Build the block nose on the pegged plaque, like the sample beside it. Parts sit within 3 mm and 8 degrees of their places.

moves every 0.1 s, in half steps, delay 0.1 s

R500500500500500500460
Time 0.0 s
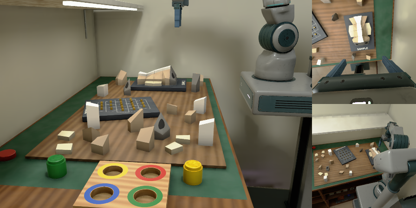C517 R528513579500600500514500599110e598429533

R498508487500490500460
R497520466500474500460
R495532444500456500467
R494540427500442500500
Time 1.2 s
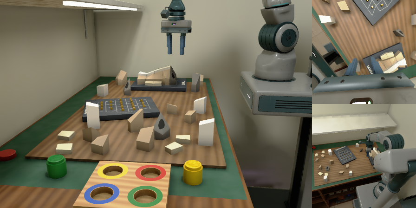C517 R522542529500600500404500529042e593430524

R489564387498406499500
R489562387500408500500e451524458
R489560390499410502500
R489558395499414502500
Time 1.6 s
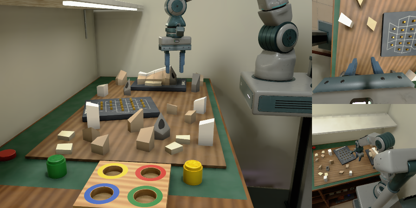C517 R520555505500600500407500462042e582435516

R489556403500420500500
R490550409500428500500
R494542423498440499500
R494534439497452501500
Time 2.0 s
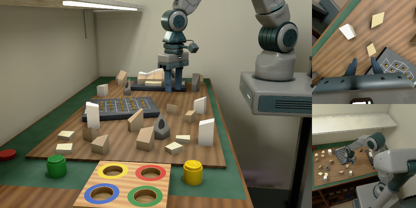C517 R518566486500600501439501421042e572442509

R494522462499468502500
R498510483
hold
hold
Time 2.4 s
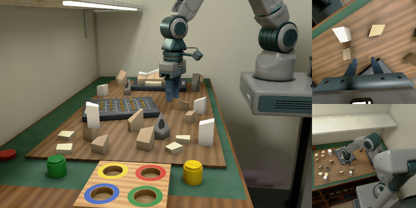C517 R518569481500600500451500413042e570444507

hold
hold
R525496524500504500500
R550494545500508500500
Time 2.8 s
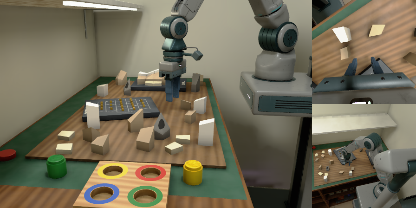C517 R519569482500600500450500413042e571443508

R565496556500512500500
R560502548500512500500e536476514
R536504530
R515502511
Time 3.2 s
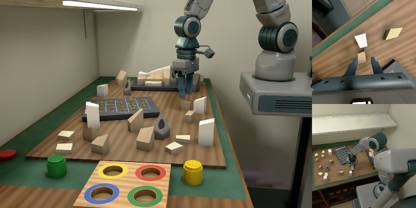C517 R531569492499600500444500417042e578438512

hold
R500500500
R500504500
R499526502500502500500
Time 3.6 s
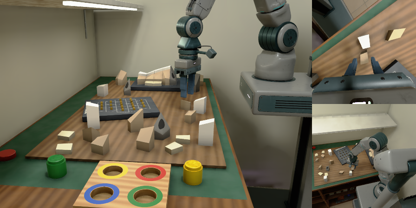C517 R531569492499600500444500417042e578438512

R497548501498502499500
R497546501
R500530500
R503512499
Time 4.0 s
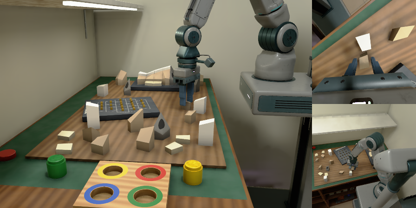C517 R531578492500600500443500418042e571443510

hold
hold
hold
R500500500500500500460
R500500500500500500460
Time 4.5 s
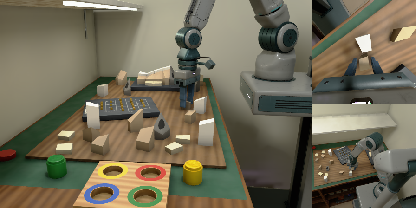C517 R531578492500600500443500418028e571443510

R500500500500500500472
hold
R500494500
R500484500
R496476500500512500500
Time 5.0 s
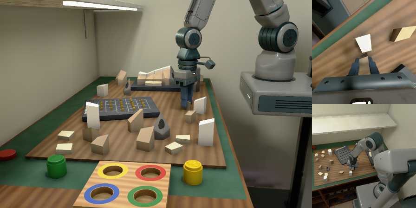C517 R531577492500600500443500418028e572442510

R485476498500532500500
R475480495500554500500
R467482493500570500500
R463484492500582500500
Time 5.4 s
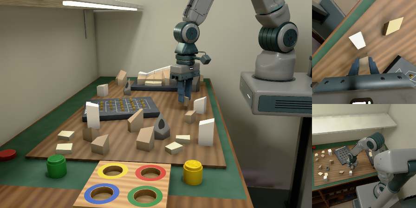C517 R527572491500600500423500437028e574441508

R458486492501590498500e499512465
R452488491501594498500e496516459
R450488487500596500500
R449490489502596501500
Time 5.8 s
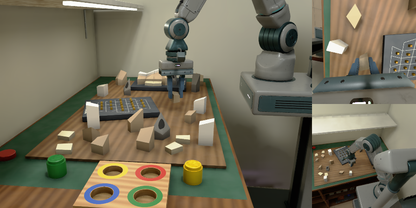C517 R518569489500600500400500497028e573444501

R448492491502596501500
R449494489500596500500
R450494490499598502500
R450496490499598502500e488532456
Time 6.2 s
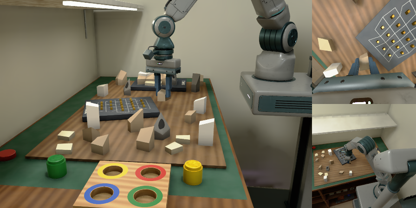C517 R507568487500600500422500563028e570450493

R453498489500596500500
R455500490500592500500
R458502492500588500500
R465504493500578500500
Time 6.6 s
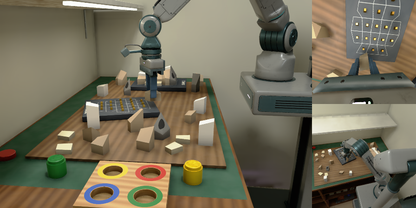C517 R497567485500600500480500598028e567457485

R472506493500564500500
R481506496500544500500
R493502500500522500500
hold
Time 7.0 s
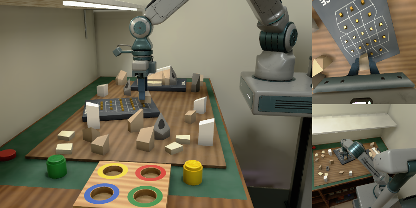C517 R492568484500600500521500598028e565462481

hold
R500500500
R498502499
R499508497501498503500
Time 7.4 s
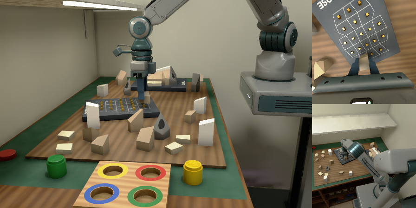C517 R492568484500600500522500598028e565462481

R502512497
R501516498
R500514500
R500514500
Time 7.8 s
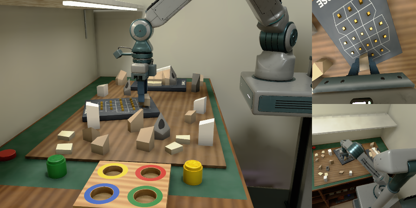C517 R492571483499600500521500598028e565463481

R500510500e498510492
hold
hold
hold
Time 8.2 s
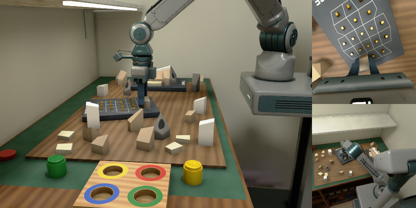C517 R492573483499600500521500598028e564464480

R500502500500500500510
R500502500500500500508
hold
hold
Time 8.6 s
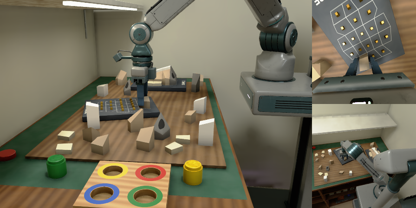C517 R492573483499600500521500598036e564464480

hold
hold
R500478500
R500456500
R502432501
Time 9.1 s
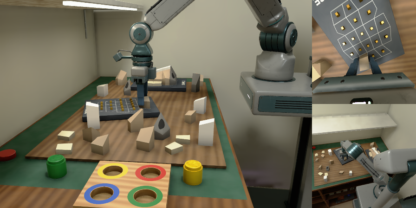C517 R491570483499600500521500598036e566462480

R501420503
R499416502
R499426502
R500456500
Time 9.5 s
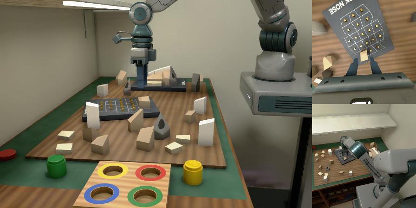C517 R492554483499600500521500598036e571455484

hold
hold
hold
R502498501
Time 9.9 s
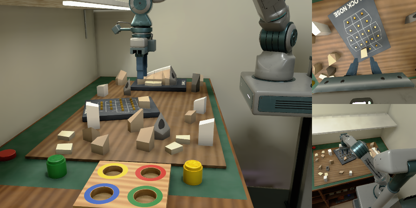C517 R492550483499600500521500598036e572454484

hold
Re505510496
Re506516497
Re506518501
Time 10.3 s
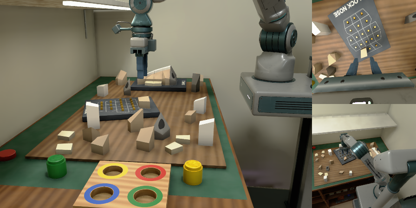C517 R492550483499600500521500598036e573456484

R498496499e509518505
Re509524508
Re509526508
Re509528508
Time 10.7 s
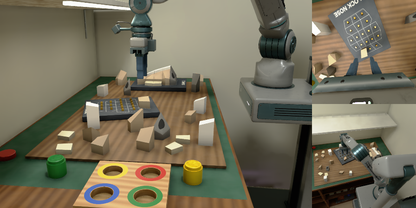C517 R492550483499600500521500598036e575460485

Re509530508
R500500500e509532508
Re508532509
Re508532509
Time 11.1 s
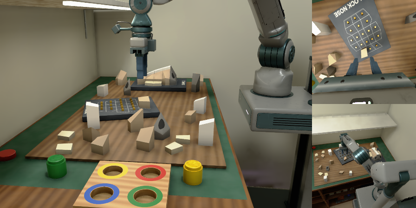C517 R492550483499600500521500598036e577467487

R499500502e507530508
Re506528506
R500500500e504524505
Re502520504
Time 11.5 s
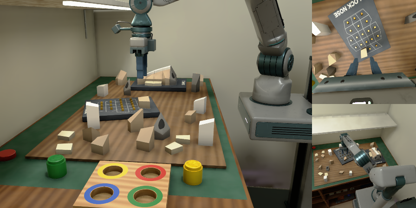C517 R492550483499600500521500598036e578472488

R500502500
Re501508503
hold
hold
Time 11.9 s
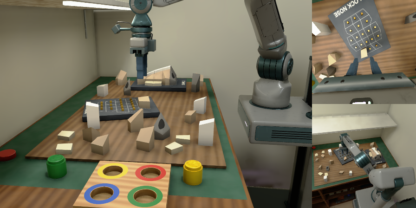C517 R492550483499600500521500598036e578474489

hold
hold
hold
B495500497
B484500492
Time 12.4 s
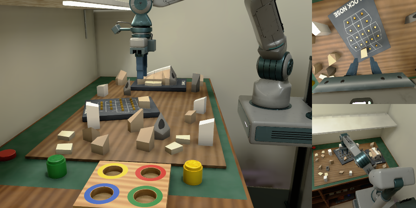C517 R492550483499600500521500598036e579474489

B470500485
B457501479
R502498501 B447501473
B440502470
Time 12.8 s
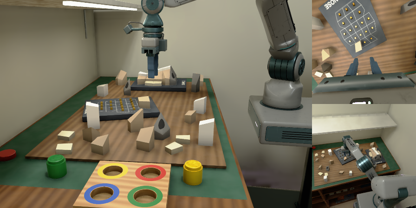C517 R506550489499600500526500596036e593474490

B436502469
B436502469
B439502472
B445501474
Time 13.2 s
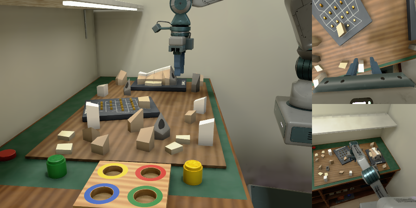C517 R529550496499600500535500594036e616474489

B453501478
B465501483
B478500489
B492500498
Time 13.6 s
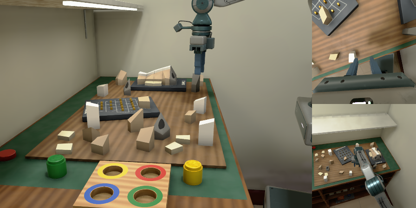C517 R544550499499600500540500592036e629474488

B499500508
B501500521
R501500498 B500500536
B500500550
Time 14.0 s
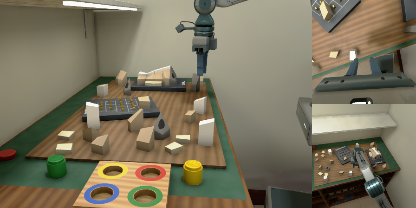C517 R545550492499600500535500594036e631474484

R500500496 B500500560
B500500567
B500500573
B500500577
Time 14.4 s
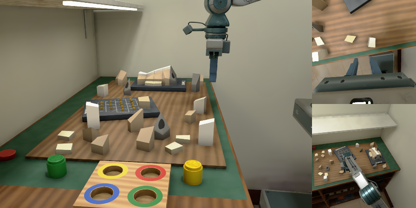C517 R552550463499600500517500599036e638474473

B500500579
B500500578
B500500573
B500500566
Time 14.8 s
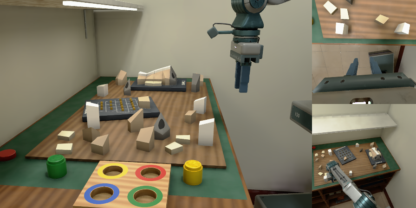C517 R567550433499600500495500600036e649474461

B500500556
B500500546
R499500502 B500500533
B500500519
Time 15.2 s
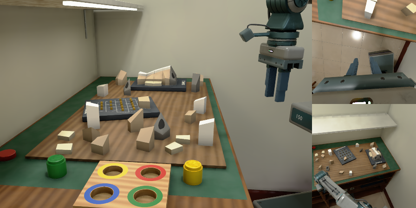C517 R580550416499600500481500598036e657474456

R498500503 B502500504
B510500490
B522500477
R495502501 B536499465
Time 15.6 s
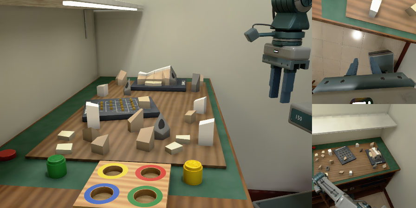C517 R575550417499600500482500598036e652474455

B547498454
R496502502500502500500 B556497447
B562497443
R499500502 B565497442
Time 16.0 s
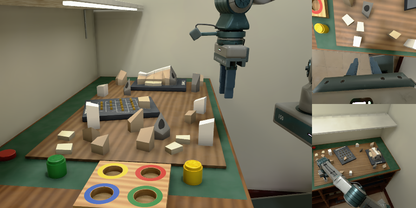C517 R539550431499600500497500600036e622474457

B565497441
B561497443
B555497448
B546498457
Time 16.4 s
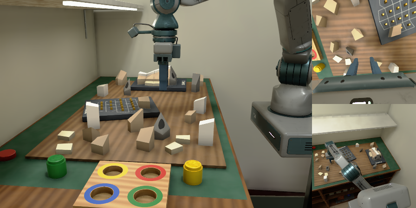C517 R501550453499600500514500599036e588474465

B536499469
R502498497 B523499481
hold
R504498498
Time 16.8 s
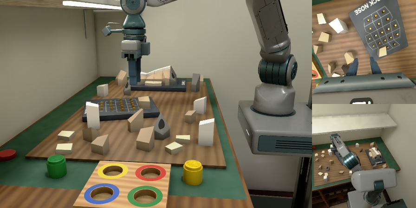C517 R487550463499600500521500598036e574474470

hold
hold
hold
hold
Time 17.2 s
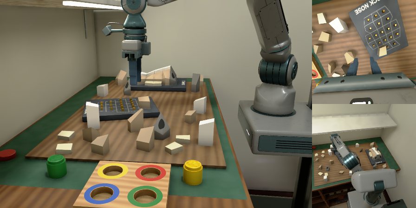C517 R488550462499600500520500598036e575474469

R475520511498494511535
R447540520497488521500
R422554531496484528500
R407556534498482531500
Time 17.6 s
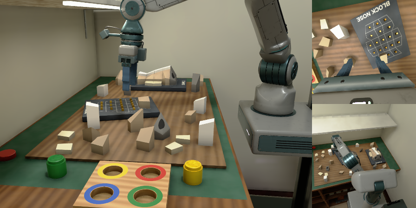C517 R478557466487599498513504599071e571476470

R391554541500478532500
R381546542500474532500e433540519
R375534545502474529500
R377524542504476525500
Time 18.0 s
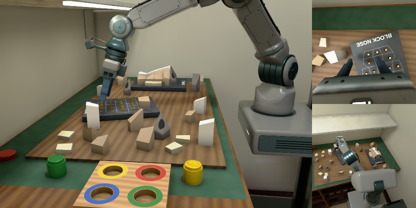C517 R454567475467594494495504600071e557484474

R388514537504478521500
R409508530504482516500
R446504517
R481502505501496503500
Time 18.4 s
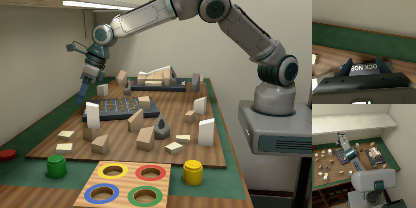C517 R436569481458590493483500599071e546493481

R498498499
hold
R501504498
R499524497499500502500
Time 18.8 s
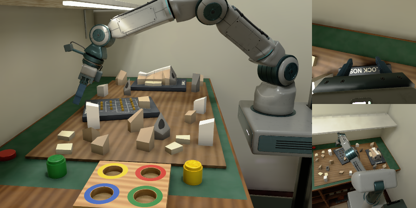C517 R436569481457590492482500598071e545493481

R500544496499498502500
R501546498
R504528500
R514512504
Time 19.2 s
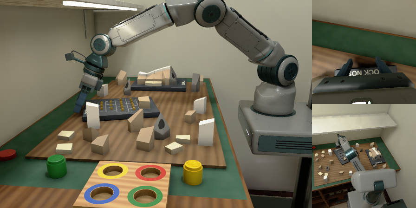C517 R436577480457590492481500598071e544495481

R523504504
R538500506
R557502510e535460495
R575504513
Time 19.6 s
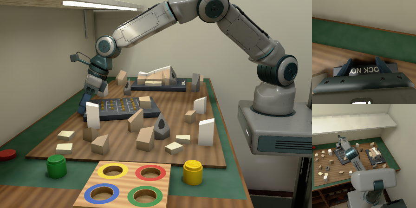C517 R440577481454588491481500598070e548490481

R584512514501500494500
R586516515
R589524517
R582528515
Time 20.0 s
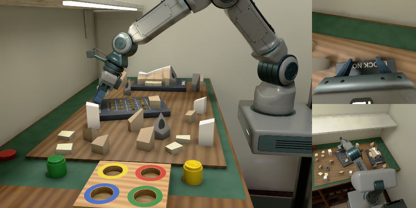C517 R454575483452587491482500598071e558479483

R571528513
R563528511
R548528509
R527528506
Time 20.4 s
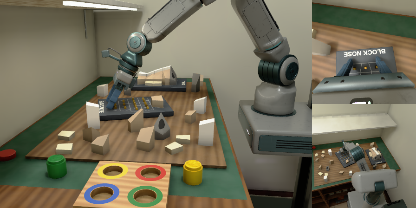C517 R463575485452587491482500598071e563474485

R519526504
R502522501
R493512500
R489488498
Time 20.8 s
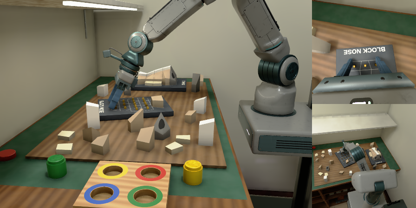C517 R463575485455589491482500598070e563475484

R489466498
R497464498
hold
R498498499
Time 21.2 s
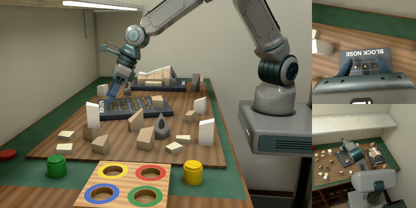C517 R462570485456589492482500598071e564474484

hold
R504498498501498498468
R517494482502492497500
R532486461505486496500
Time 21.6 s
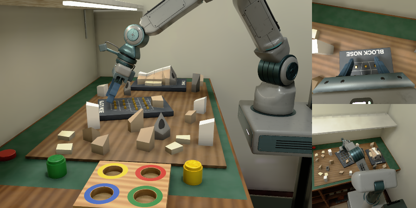C517 R463569483457590491479500598038e565474483

R547480442506480494500
R558478427507474492500e543480481
R567478419505470491500e548480481
R572476410505468491500
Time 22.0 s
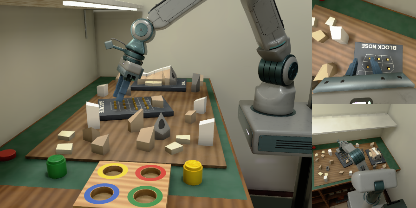C517 R475565469464592488462497593039e574469480

R574476407506466490500
R576480403506466490500
R575482405503466490500
R573486408502466492500
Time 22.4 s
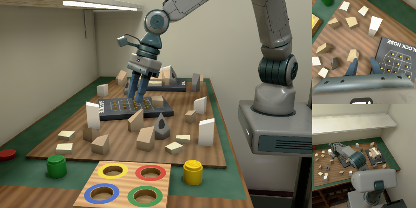C517 R491560449473595484440497580039e583466478

R569492413502468492500
R562498420501470494500
R552502433500474496500
R541504450500480496500
